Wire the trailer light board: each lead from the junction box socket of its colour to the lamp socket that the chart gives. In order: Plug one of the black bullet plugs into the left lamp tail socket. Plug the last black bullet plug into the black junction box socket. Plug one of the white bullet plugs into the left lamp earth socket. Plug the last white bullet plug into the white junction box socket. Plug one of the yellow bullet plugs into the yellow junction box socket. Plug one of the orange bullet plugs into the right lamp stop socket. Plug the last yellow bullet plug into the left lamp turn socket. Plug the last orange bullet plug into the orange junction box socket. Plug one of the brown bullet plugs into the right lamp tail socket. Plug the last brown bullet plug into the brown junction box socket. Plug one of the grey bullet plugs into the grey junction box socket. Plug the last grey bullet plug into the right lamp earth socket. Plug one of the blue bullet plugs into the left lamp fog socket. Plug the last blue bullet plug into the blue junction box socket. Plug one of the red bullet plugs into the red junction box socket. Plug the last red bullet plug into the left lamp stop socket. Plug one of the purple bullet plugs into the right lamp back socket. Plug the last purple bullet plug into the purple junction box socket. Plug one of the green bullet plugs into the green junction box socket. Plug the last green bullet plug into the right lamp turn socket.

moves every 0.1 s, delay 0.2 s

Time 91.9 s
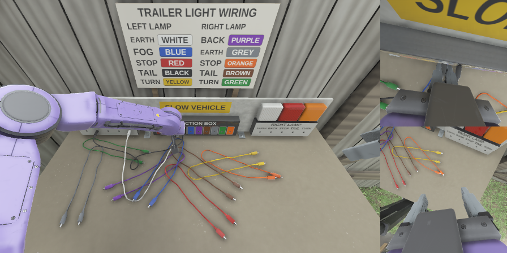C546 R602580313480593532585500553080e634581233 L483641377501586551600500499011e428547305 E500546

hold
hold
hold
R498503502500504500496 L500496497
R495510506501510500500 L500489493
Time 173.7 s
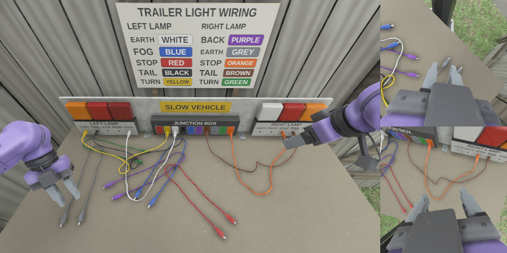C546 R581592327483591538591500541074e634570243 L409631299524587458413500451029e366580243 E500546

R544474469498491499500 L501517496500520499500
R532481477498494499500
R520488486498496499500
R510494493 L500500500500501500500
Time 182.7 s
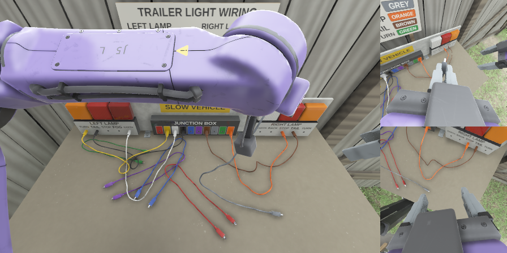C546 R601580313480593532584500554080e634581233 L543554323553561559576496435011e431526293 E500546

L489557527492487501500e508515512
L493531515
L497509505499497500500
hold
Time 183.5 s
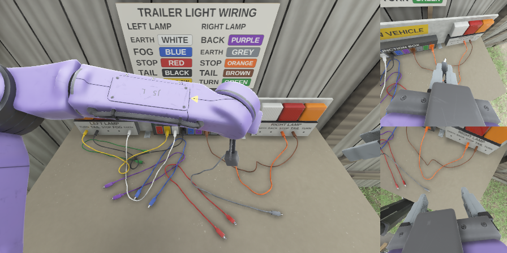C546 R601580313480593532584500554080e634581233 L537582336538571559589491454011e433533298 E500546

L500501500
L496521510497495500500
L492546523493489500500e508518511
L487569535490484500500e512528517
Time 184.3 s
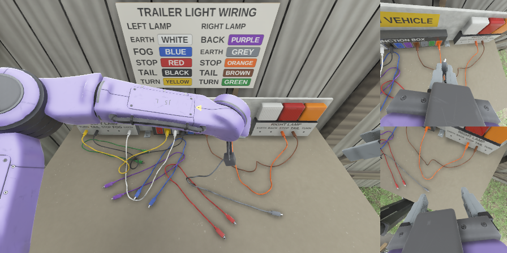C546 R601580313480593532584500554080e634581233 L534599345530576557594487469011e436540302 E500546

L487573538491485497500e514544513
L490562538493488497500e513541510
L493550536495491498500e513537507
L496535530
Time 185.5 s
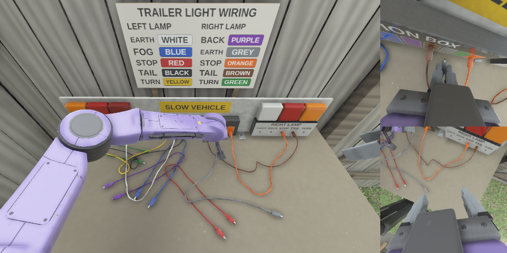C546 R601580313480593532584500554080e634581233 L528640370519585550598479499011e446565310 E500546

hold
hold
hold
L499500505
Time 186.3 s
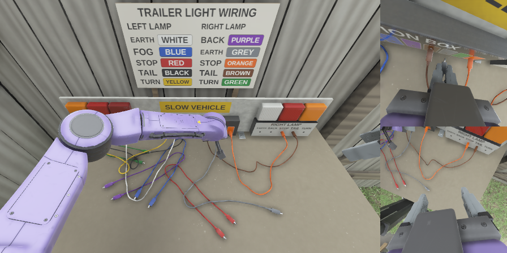C546 R601580313480593532584500554080e634581233 L528640371519584550598479499011e446566310 E500546

L500500516502500500500
L500500519503500500500
L500500522504499500500
L500500520
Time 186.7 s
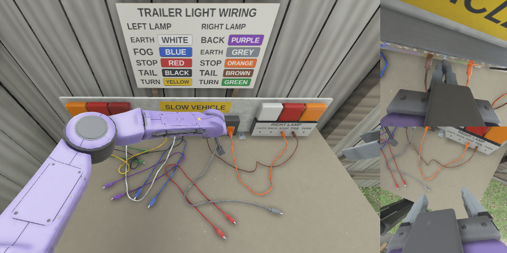C546 R601580313480593532584500554080e634581233 L528640375519585550598479499011e448567310 E500546

L500500517
L500501510502500499500e498503501
L500500504500500499500e495501501
L500500502
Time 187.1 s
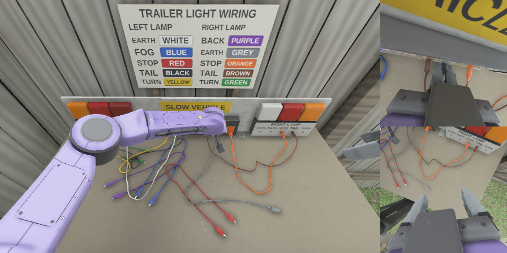C546 R602580313480593532584499554080e634581235 L528640379518584550598480499011e450569311 E500546

hold
hold
L500500503501500500500
hold
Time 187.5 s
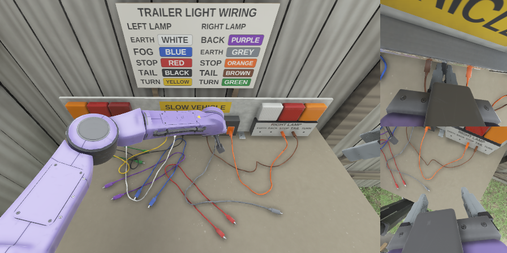C546 R601580313480593532584500554080e634581233 L528640377519585550598479499011e448568310 E500546

hold
L500500503501500500512
hold
L500501501
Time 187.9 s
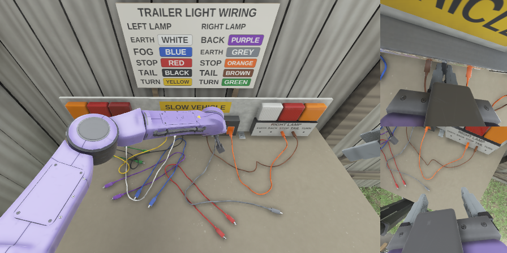C546 R601580313480593532584500554080e634581233 L528640377518585550598479499012e448568310 E500546

hold
R499502501501504500497 L500497497
R499506503501511500500 L500489493
R496514505501522501490 L495478486500501500503
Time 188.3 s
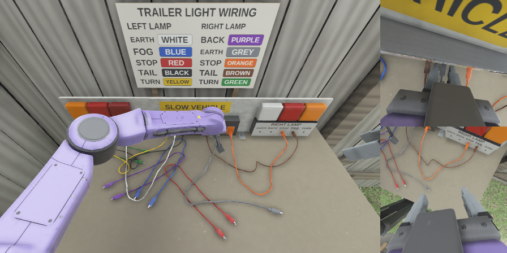C546 R601580313480593532584500554080e634581233 L528640377518584550598479499023e448568310 E500546

R493522507502534501500 L486467478499502501503
R491527510502543501492 L469463472499504502504e456469497
R490530514503547500500 L451463468498506503500e438468492
R489531519503549500491 L435466467498508503506e425471486
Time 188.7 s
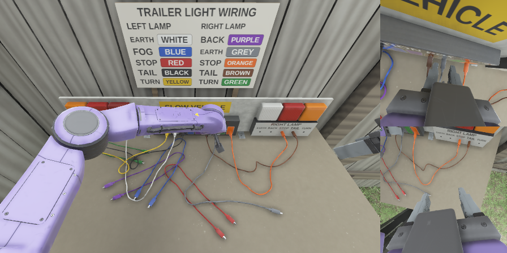C546 R600585315488592537595500530060e633582231 L525633372519585550598480498030e444563309 E500546

R488532524504549500500 L427468466498510503500e421474479
R484535525504549500492 L423470466497510504505e419479471
R478540523503549499500 L423470465497510504500e420486464
R472546515503549499492 L423470465497510505506e423492457
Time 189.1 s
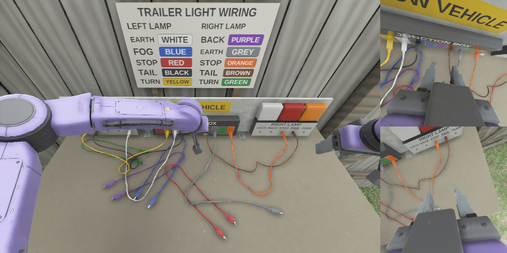C546 R597595321510591540597500476043e634579233 L506622362521586547598482489041e423553306 E500546

R465551505503549498500 L423470465498511505500e426497450
R467548496503544498495 L431474469498510504505e438502451
R473539490502534498500 L446479475498507503500e454504459
R482528487501526499500 L461485481498505503500e468506469
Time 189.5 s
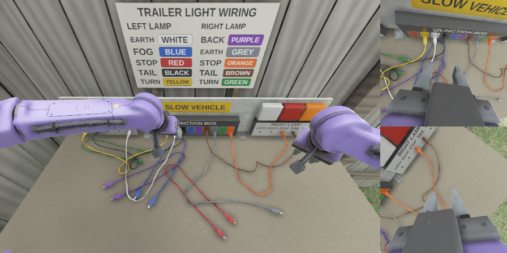C546 R588610326532590531570500429030e633567249 L481612351522588543597487478052e398550293 E500546

R487523487501520500500 L470488486499504503500
R486521487500517500500e485479524 L473489487499504503500
R484521487500516500500e473449524 L473490488499504502506
R484520484500517500500e449412523 L471489487499504502500
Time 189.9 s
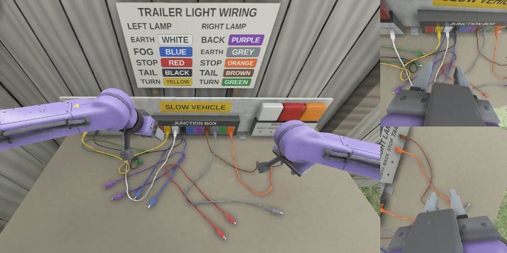C546 R582620322541588521545500411030e628559263 L468607345522589541595489472052e384551281 E500546

R489519481500520499500e422390519 L468489487499504502500
R495517479500522498500e400394514 L466487486499504502500
R497517479501524498500e391417511 L466487485499504502500
R494519477501525499500e386442511 L463485483499505502506
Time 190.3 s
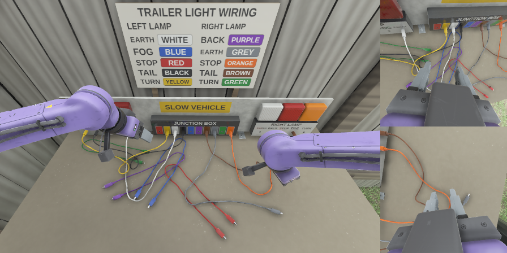C546 R576628317545588513528499404030e614537271 L458603341522590539594491468058e378554273 E500546

R489524471501531499500e381465512 L451480478499506503500
R487527466501535499500e387484512 L438475473499508504505
R489522464501531498500e413496506 L428472468499509504500
R492514468501523499500e444501500 L424471466499510504506
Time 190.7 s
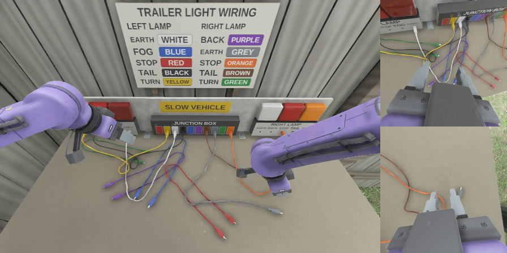C546 R574634308549587499498500400030e578514275 L445598335522590537592493463069e371559262 E500546

R497507478500513500500e473501498 L424470466499510505500
L427470467499510505505
L432472470499509505500
L440477474499507504500
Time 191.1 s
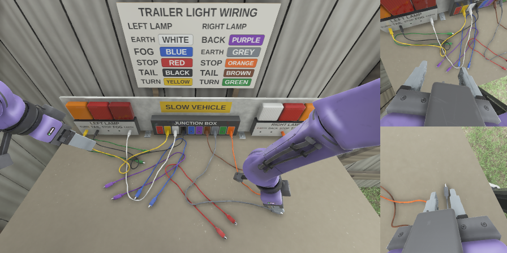C546 R572639299548587487473501404030e555513277 L421588325522591534588496453080e366571244 E500546

L454483481500505503500
L469489487500504503500
hold
L494497497
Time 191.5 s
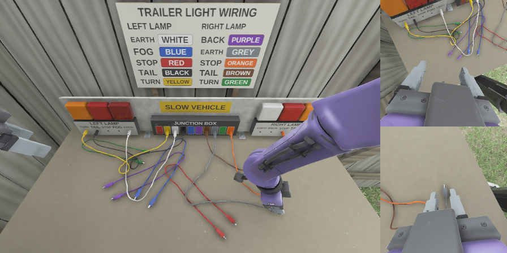C546 R572639299548587486472501404030e554513277 L403581316522592533584499446080e366579235 E500546

hold
hold
hold
R500506499500501500500e491504504
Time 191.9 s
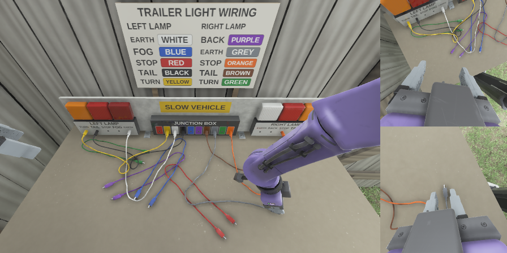C546 R571639299548587486472500404030e554513277 L400580315521592532583501444080e366580234 E500546

R501513499500503500500e482509509
R502524498500505500500e471518516
R503530499500506500500e472523521 L500500501
R503529499500505500500
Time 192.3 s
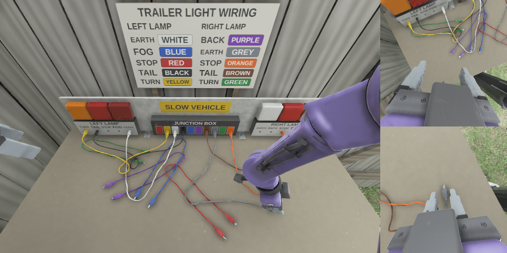C546 R572642298548587485470500405030e552514278 L400580315520593532583501444080e366580234 E500546

R502523499500504500500
R502513499
R501506499500502500470
hold
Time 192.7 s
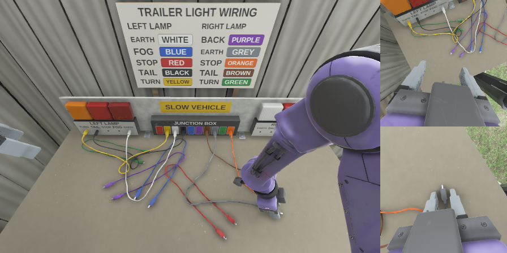C546 R573650298547586482465500406030e545521284 L400580315521593532583501444080e366580234 E500546

hold
hold
R500499500
R500492500
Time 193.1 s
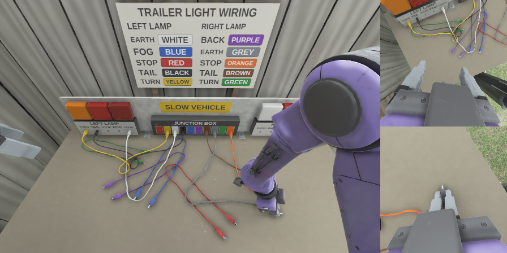C546 R573651298547586482464500407012e544523286 L400580315521593532583501444080e366580234 E500546

R500482501500499500500
R501469506500494500500
R503459513500488500500e517471469
R506456526500477500500e520472467
R508458538500467500500e522476469
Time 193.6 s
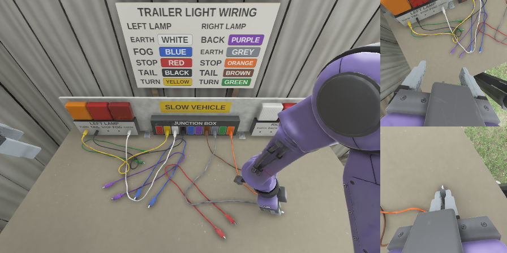C546 R573647298547587483465500406011e545519282 L400580315521593532583501444080e366580234 E500546

R509465549500459500500e521482476
R509472554500455499500e522488483
R509482557500453499500
R508491557501452499500
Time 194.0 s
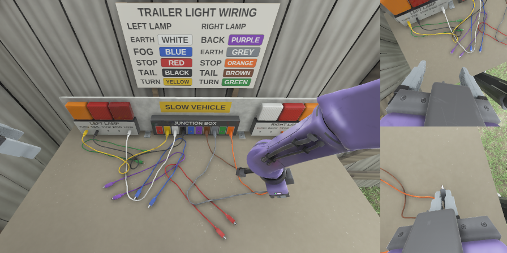C546 R575633309549587498496500400011e552510272 L400580315521593532583501444080e366580235 E500546

R507500557501452500500e522503508
R506506556501452500500e524507514
R506509555500452500500e530510517
R505511555500451500500e535514518
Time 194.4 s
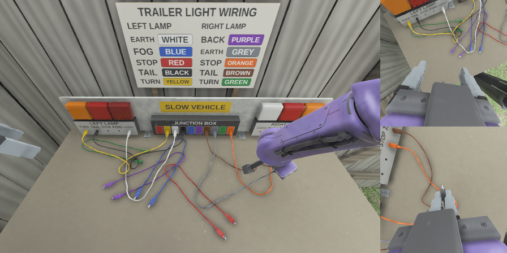C546 R577629327544587523547500412011e559509271 L400580315521593532583501444080e366579235 E500546

R505511554500451500500e541517518
R504512553501452500500e540520519
R505512550500457500500e521520522
R505514547500463500500e479521530
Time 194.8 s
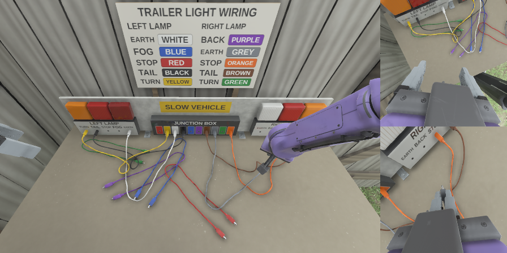C546 R579632345526587543586500448011e570513276 L400580315521593532583501444080e366580234 E500546

R503514543501472500500e460523533
R500514538501481500500e461525532
R498512530e478522524
R500510521500496500500e490517516
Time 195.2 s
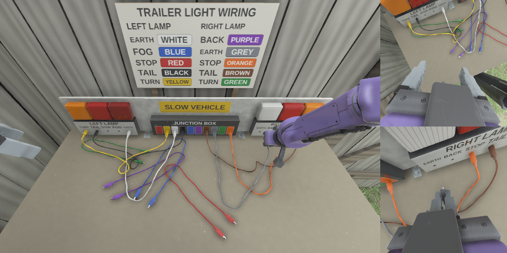C546 R581636361505587550599500490011e569520285 L400580315520593532583501444080e365580234 E500546

R501507511e496510509
Re499505504
hold
hold
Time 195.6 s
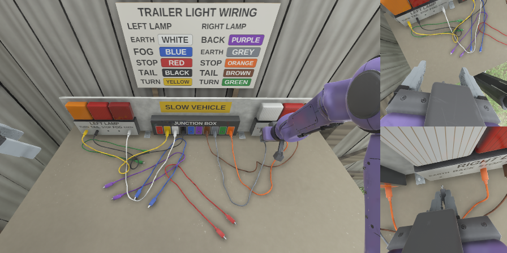C546 R581640368501587550600500499011e563526292 L400580315521593532583501444080e366580234 E500546

hold
hold
R501500505
R500500509
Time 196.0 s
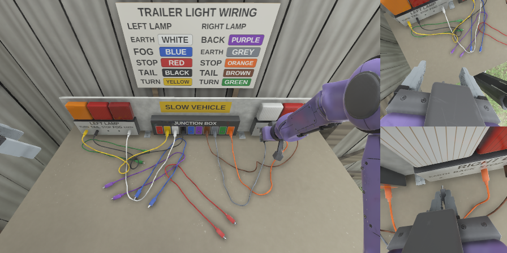C546 R581640369501587550600500498011e563527292 L400580315521593532583501444080e366580234 E500546

R500500513
R499501513501500500500
R500500515
R500500516502500500500
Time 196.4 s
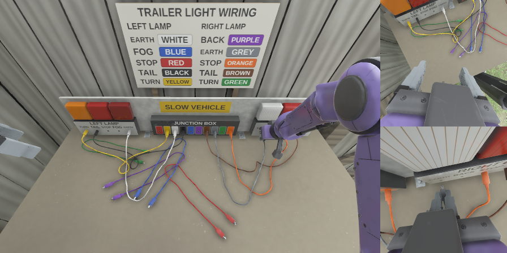C546 R581640371501587550600500498011e560528293 L400580315520593532583501444080e366580234 E500546

R500500518503500500500
R501500520503500500500
R501500518
hold
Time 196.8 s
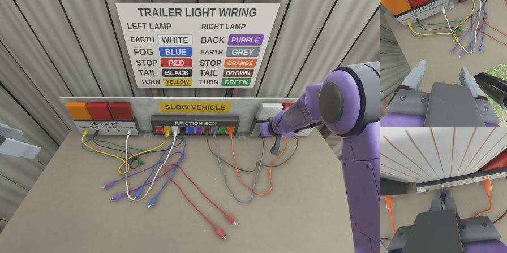C546 R580640376501586551600500498011e558531296 L400580315521592532583501444080e366580235 E500546

R501500508501500500500
R500500502500500500500
R500499500
L500501502
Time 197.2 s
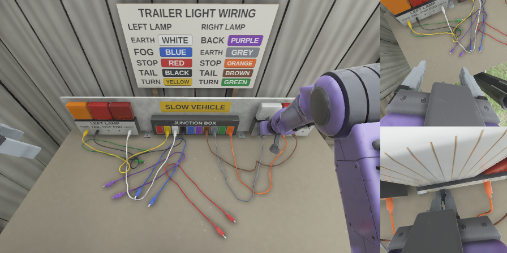C546 R581640378500586551600500499011e557533298 L400580316521592532583501444080e366580236 E500546

R500499500
R500499501
hold
hold
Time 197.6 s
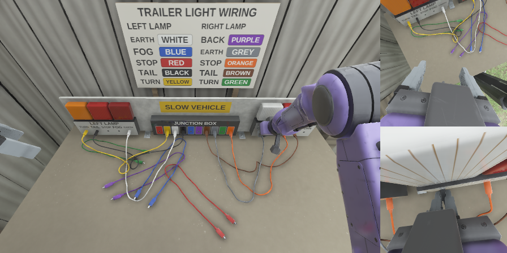C546 R580640376501586550600500499011e556532296 L400580315521593532583501444080e366580234 E500546

R500499501500500500512
hold
hold
hold
R501496497
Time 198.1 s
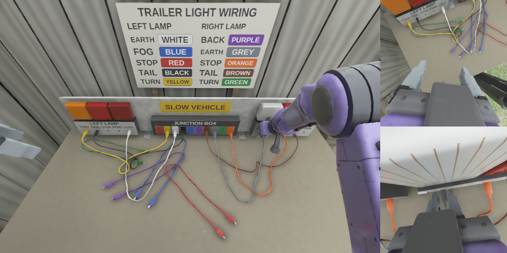C546 R580640376500586550600500499023e556532296 L400580315521593532583501444080e366580234 E500546

R500489493
R500478485
R499466475e493470474 L500500500
R500456464e491461463
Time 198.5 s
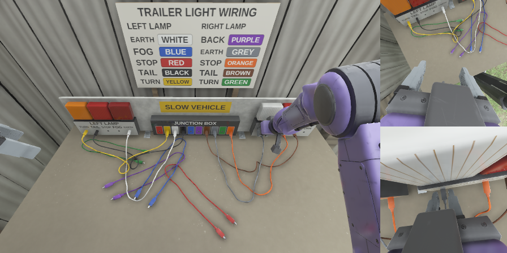C546 R581638375500586550600500499023e556531295 L400580315521593532583501444080e366580234 E500546

R499451454e488458454
R500454453e485462453
R500464460e486472459
R500476472
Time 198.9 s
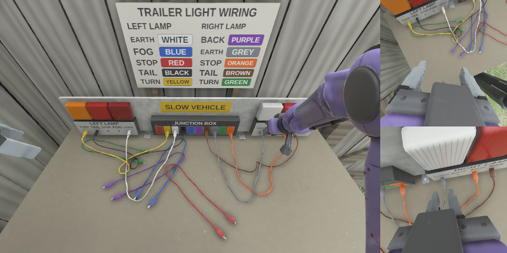C546 R580625364501586551600500499023e554520285 L400580315521593532583501444080e366580234 E500546

hold
hold
hold
hold
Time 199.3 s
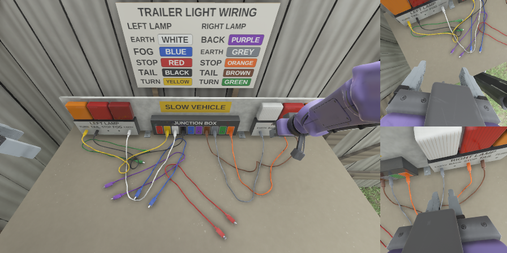C546 R580616355501586551600500499023e550512274 L400580315521593532583501444080e366579235 E500546

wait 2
R499501500
R498503501501499500500
R497506502502498500500e516497501
R495510502503497500500e527496501
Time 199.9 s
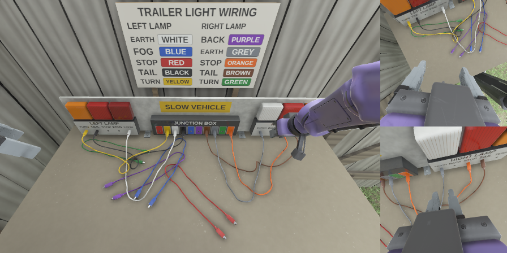C546 R580617355501586550600500499023e550512274 L400580315521593532583501444080e366579235 E500546

R492512503503497500500e537496501
R489514502503496500500e546498500
R485513502503496500500
R482512501503495500500
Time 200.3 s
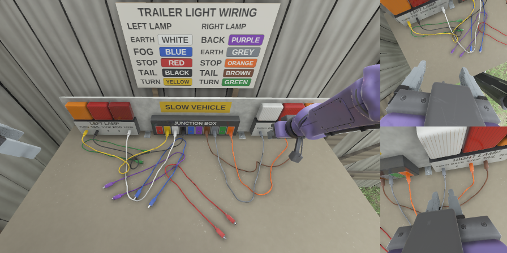C546 R579619355499585553600500501023e556511274 L400580315521593532583501444080e366580234 E500546

R480509499502495499500e567509494
R479505497501495499500e571514491
R478499494499494499500e571520489
R478494492498493499500e570525486
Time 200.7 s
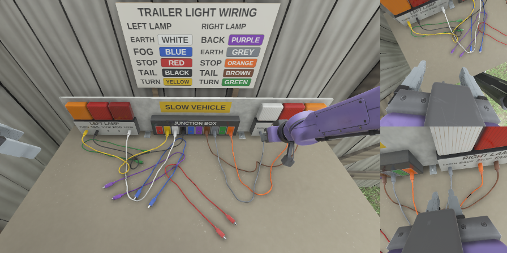C546 R574623356497583555600499506023e575512273 L400580315521593532583501444080e366580234 E500546

R479488489497492499500e568530483
R482485487496491499500e563535482
R486481485496490500500e557537480
R490479485496489500500e550538480
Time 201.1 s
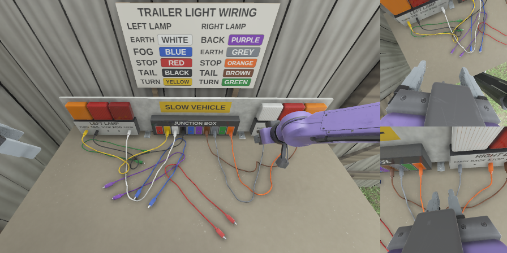C546 R566622354494584554599498513023e597519269 L400580315521593532583501444080e366580234 E500546

R493479485496489500500e542537481
R495481486496490500500e534534484
R497483488497491500500e526529486
R499487491498493500500e519522489
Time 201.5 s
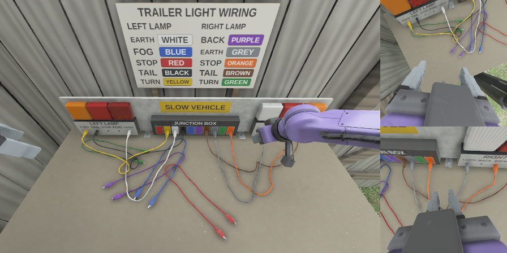C546 R562616349489586549597499525023e615531263 L400580315521593532583501444080e366580234 E500546

R500491494499495500500e512515492
R500495496
hold
hold
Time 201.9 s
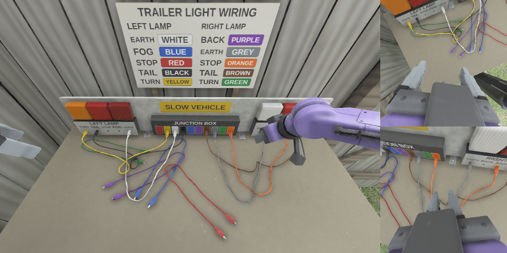C546 R562611346485588546594499533023e622539259 L400580315521593532583501444080e366580234 E500546

hold
R508494494499499500506e510513490 L505505500500507500497
R518486487498497500519e521531479 L512511500500515499490
R532475475497495500500e533561465 L522520500501528499500
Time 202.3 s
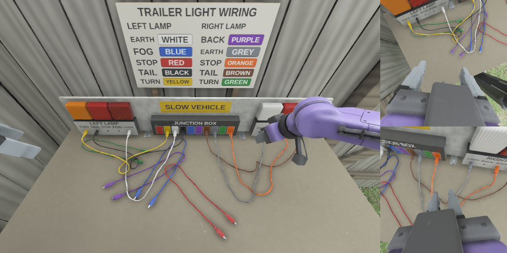C546 R562610345484588545594500534023e622540258 L400580315521593532583501444080e366580234 E500546

R544467465497493499513e533584459 L530526500501538499493
R552461458496492499500 L534530500502544499500
R556459456496491498513e514581465 L535532499501547498494
R557458455495491498500e505557469 L534534499501548498500
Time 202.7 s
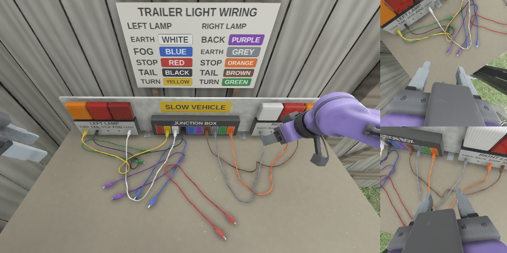C546 R570604339482589542592500538055e631555249 L405585315528592526567500426063e366580235 E500546

R557459456495491497512e500534475 L533534499501548497493
R554462459495492497500 L533535499500548497500
R547467464496493497500 L533533498500548497493
R535475473497495498500 L532534498500548498500
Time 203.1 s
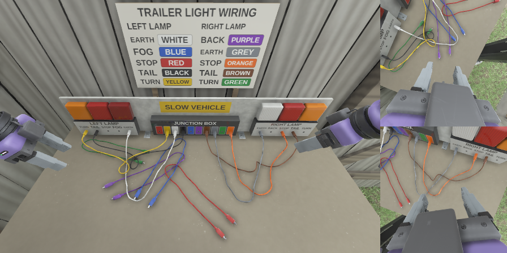C546 R588591325479591537588501547080e634578238 L416596315540591508520500402050e366578238 E500546

R524483482498496498500 L531534498500548498494
L530534498500548498500
R506496496 L530534499499549498493
L529534499499549498500
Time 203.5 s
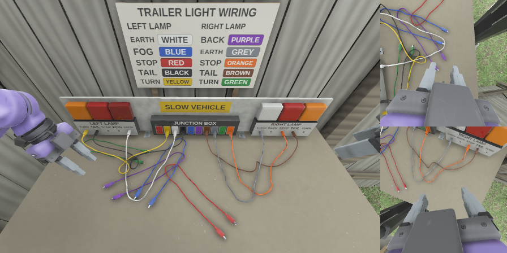C546 R600581315479592533585501553080e634582234 L427607315540590485466500406037e366569249 E500546

L529534499499548498500e525482556
R500500500 L528534500499548498500e528489555
L528534500498548498500e533494556
L527534501498548499500e537499555
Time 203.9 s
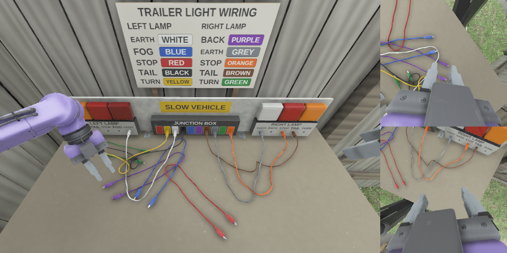C546 R602580313479593532584500554080e634582234 L436618314528589464422499437030e373560266 E500546

L527533501498548499500e540503552
L526532502499546500500e539508546
L524530503499543500500
L519524503499534500500
